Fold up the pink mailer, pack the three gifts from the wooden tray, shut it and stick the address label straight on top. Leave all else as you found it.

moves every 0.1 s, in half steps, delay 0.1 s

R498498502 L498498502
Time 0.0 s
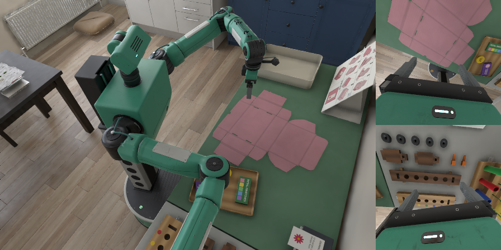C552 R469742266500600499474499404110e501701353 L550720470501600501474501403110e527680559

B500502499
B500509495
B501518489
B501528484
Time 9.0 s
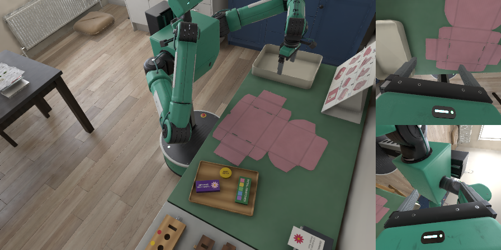C552 R477665502479557579457422545110e467704404 L597720503501600500432501426110e618680594

R612586547474504488500e531458515
R608590538477500483500e527458516
R600596528476498480500e523460515
R592602520474496480500e521462515
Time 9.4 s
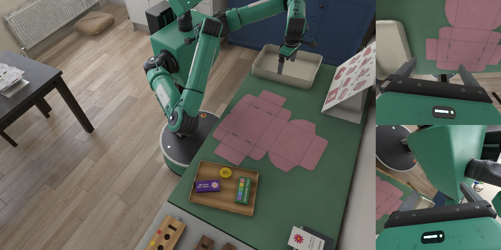C552 R500684512484574566455435561110e474695408 L598720504501600500432501426110e618680594

R584604510472494479500e523464517
R576606498471490481500e517464514
R566604488471488483500e517464516
R556600478471488483500e515466518
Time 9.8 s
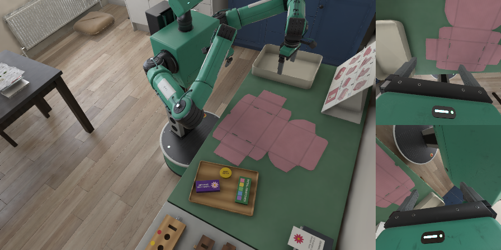C552 R519706514490586549444454569110e479687411 L598720504501600500432501426110e618680594

R549594472470488485500e513468515
R542588466470486485500e513470515
R535580463472486488500e511472515
R527570461475486490500e509474514
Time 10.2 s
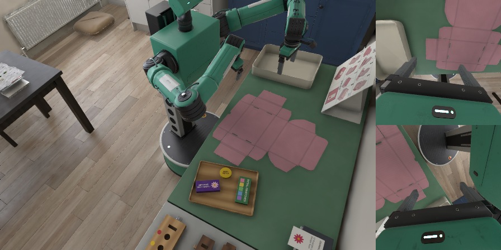C552 R529725509494595532435472571110e482680414 L598720504501600500432501426110e618680594

R522562458477486493500e508478512
R517554459479486493500e506482510
R513546462481488494500e506482511
R509538467482490496500e505486507
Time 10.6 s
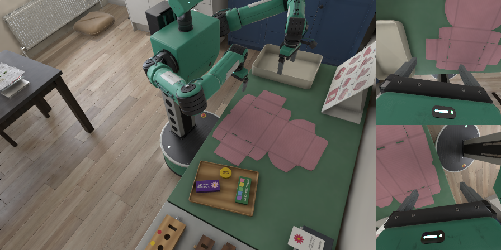C552 R535741499498599512426490566110e484675417 L598720504501600500432501426110e618680594

R506530473486492497500e505490507
R505522479490494498500e503494505
R501514484494496499500e502496502
R500506490496496499500
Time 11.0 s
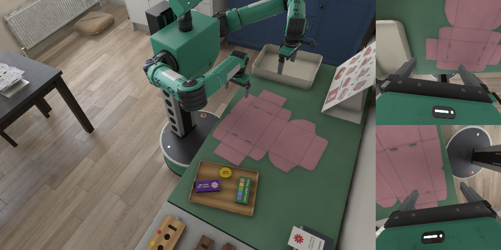C552 R537748493499600502422498562110e485673418 L598720504501600500432501426110e618680594

R499502496
hold
hold
hold
R501514506 L501526467500470500492
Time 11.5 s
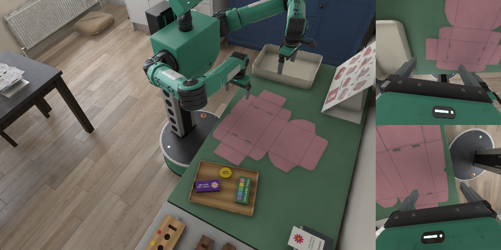C552 R538749492499600500420499561110e485672418 L598720504501600500432501426110e618680594

R504530509500500500495 L504556433500442500484
R508540510 L506570415500430500500
R508540510500500498497 L506568415500428500492
R506538511 L506568419500428500500e493516421
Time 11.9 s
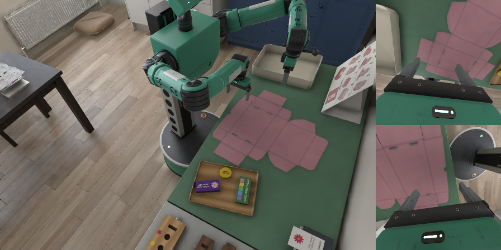C552 R539755493499600500420499561105e488675419 L599730492500600501460501408094e619682583

R504538511 L506568419500428500492
R506538510 L507566420498428498500
R505540507 L508568418498428498492
R503540507 L508568418498428500500
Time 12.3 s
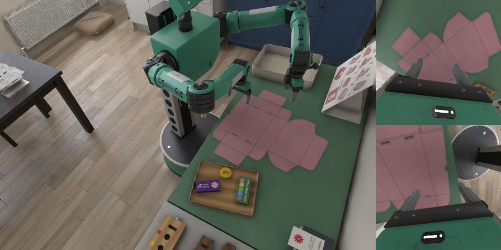C552 R541763495500600500420500561103e493680421 L600744475500600501512501401078e617686567

R503540505498502500497e517520508 L506570417498428500492e477532417
R501540504e515520505 L507576420500428500500e470536415
R499540504500500498500e512526503 L507586424500430498500
R498540502e508530500 L505604442498448498500
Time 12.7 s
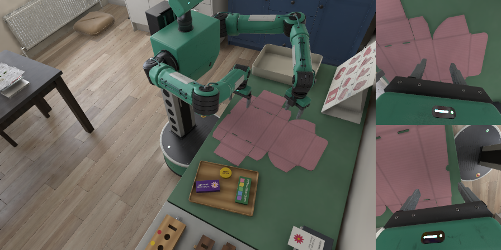C552 R542772496500600499421500561100e497685422 L602760458499600501560501420062e612693550

R498538502e506522499 L501610466498470498500
R498524502e504516501 L501574488498486500500
L500526498498496500497
L498498500498500500497
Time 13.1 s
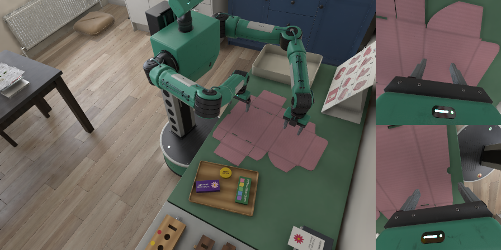C552 R542780496500600500421500561100e498689423 L603780449500600501579501439062e608704540

hold
hold
hold
hold
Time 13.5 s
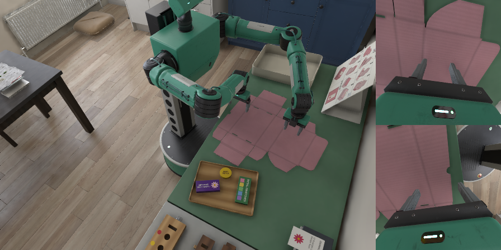C552 R541780496501600500421500561100e498689422 L603780449500600500579500439059e608704540

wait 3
L497496503
hold
L498496502
hold
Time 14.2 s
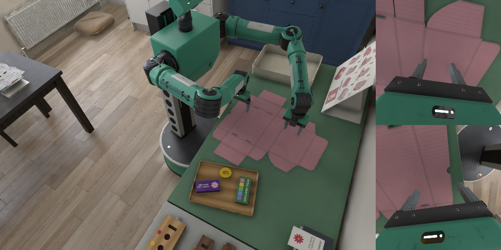C552 R541780496501600500421500561100e498689422 L603780449500600500579500439059e608704541

hold
R501528496500500502500 L500528500
R501554494 L500556498498498498500
R501552496 L500562498
R498534500 L500544500
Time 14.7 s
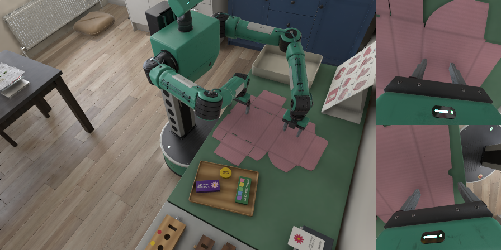C552 R542786495500600500421500561100e499693423 L603786449500600500579500439059e607708540

R498514502 L498522502500500500500
hold
R500504500
hold
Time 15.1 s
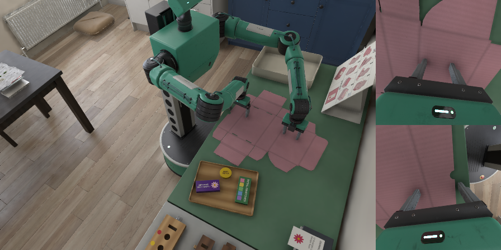C552 R542790495500600499421501561100e500696423 L603789448501600500580499440059e607710539

R500504500
R508504493497500495500
R515502489494500490500
R517500487
R518500485500500500500
